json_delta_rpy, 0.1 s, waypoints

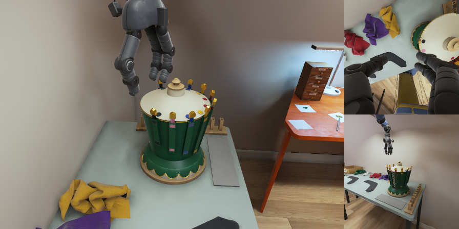R 709 251 415, 0 1 -100, 12 -99 -1, 70, tips 0 -46 175, 15 46 177, -15 46 176. Base. Camera 371 604 619, 51 -68 -52, -79 -61 3

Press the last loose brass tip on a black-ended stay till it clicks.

{"arm": {"position": {"x": -2.1, "y": 0.1, "z": 4.1}, "rotation": {"roll": -0.3, "pitch": 0.1, "yaw": 0.1}, "grip": 0.45, "thumb": {"thumb_x": 0.0, "thumb_y": -1.0, "thumb_z": -0.5}, "index": {"index_x": 0.0, "index_y": -0.1, "index_z": 0.1}, "middle": {"middle_x": 0.0, "middle_y": -0.1, "middle_z": 0.1}}, "base": {"forward": 0.0, "left": 0.1, "turn_left": 0.1}}
